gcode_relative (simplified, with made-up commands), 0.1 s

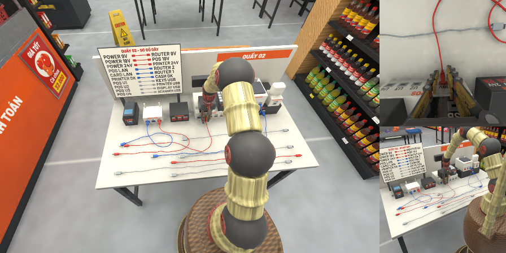R 648 -191 845, 0 0 -100, 27 96 0, 23. Base. Camera 48 162 1734, 54 -21 -82, -36 -93 0

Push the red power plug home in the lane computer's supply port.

G91 G1 X-0.2 Y-0.2 Z0.9 A-0.1 B-0.3 C0.0 S0.0
